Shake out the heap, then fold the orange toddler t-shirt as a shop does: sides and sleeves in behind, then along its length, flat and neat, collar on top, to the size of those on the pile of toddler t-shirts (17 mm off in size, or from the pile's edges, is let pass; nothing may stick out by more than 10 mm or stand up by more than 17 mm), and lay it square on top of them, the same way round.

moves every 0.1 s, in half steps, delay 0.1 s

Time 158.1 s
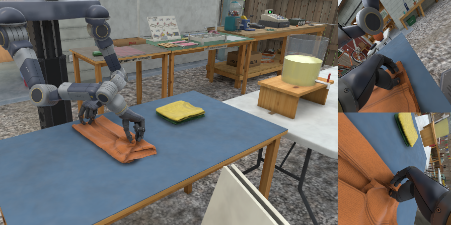C523 R470645521516593467569514571018t515530625i524563626m506563625r490540566l478540558e374606538 L408648563478595479569530566020t515471624i524436625m506436625r490460565l478460559e431622663

Rm500501500
L498500502
Rl501499501
R500500502 L500500502
R510498510 L506498508
R519494521 L514496516
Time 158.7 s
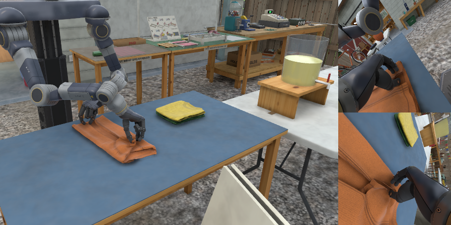C523 R471645521516593467569513571019t515530624i523564626m506564625r490540566l479539560e375605538 L409648564478595479569530566020t515471624i524436625m506435625r490460566l478460559e432622664

R517486522504502502500 L519488522500498500500
R510478518508506502500t500499500i500501500 L525478527502496498500i500499500e503492520
R492460516512508504500 L525460527504492496500
R476444515516510504500 L521450525506490494500t500501500m500499500
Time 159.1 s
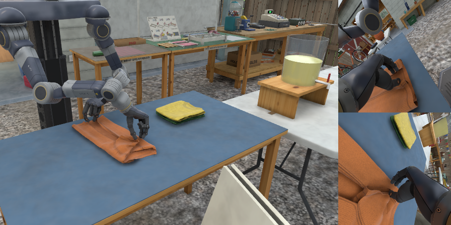C523 R474642526513595470571512570020t515529624i523564626m506564625r490540566l479539560e378603539 L414644569479596479568529568021t515471624i524435625m506435625r490460566l478460559e433620668

R468446515518512502500 L519454522506488494500
R464458515516514502500m500501500 L517464520506486494500
R462468511512518502500 L519472521504484496500
R462474511508520500500t500499500 L517478520502482500500
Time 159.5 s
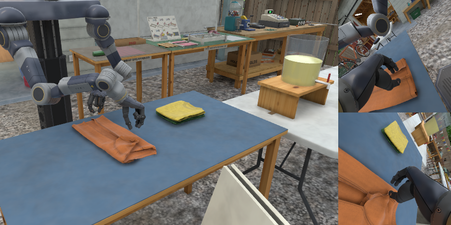C523 R467631529509598481577505563021t515529624i524565626m506565625r490540566l479539560e374606539 L419635573485597482561524575022t515472624i524435625m506435625r490460566l478460559e434618672

R460478511506520498500 L517482522502480500500
R456478509506520498500i500501500 L517482522502482498500e503484532
R454478507508520498500 L517482520502482498500e517476536
R452480505508520498500m500501500 L515484520502482500500t500501500i500499500m500499500e521470539
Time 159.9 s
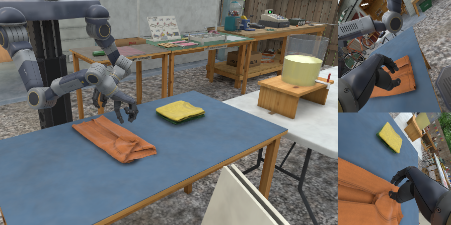C523 R458627531508599485586501551022t515528624i524565626m506565626r490540566l479539560e367612541 L424630578488597481550522584022t515472624i524435625m506435625r490460566l478460559e435614680

R450482503506518498500 L515484520502482500500e519468540
R446482503506518498500 L515486520502482498500e519464538
R442482501508520498500 L515488520502482498500e517464538
R440484498508520498500t500499500i500501500 L515488520502480500500e513464538
